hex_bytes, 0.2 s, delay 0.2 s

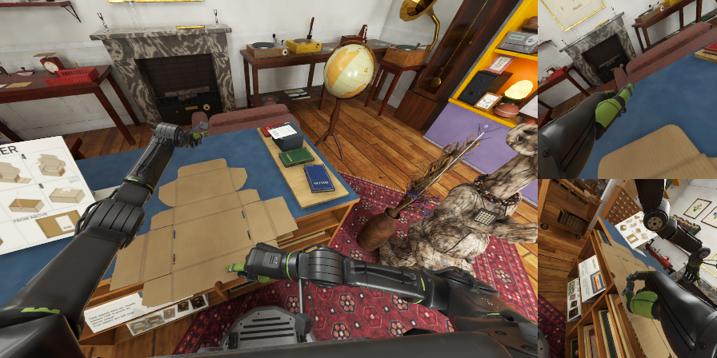R -49 543 147, -34 94 8, -90 -35 27, 0, tips 32 78 94, 29 110 122, 5 40 64, -10 38 59, -22 37 55. L -296 486 622, 16 97 19, 32 13 -94, 0, tips 64 -96 80, 23 -76 101, 5 -78 107, -13 -73 102, -31 -65 87. Base. Head -4 47. Camera 1394, 0 73 68, 100 0 0

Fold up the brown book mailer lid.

7F97D2882800800800FFF8008008008008008008008008008008008008008008007BE818913800800800FFF7C37E27F280A8307E78008227E08008147E87FC81C7F1800800800800800
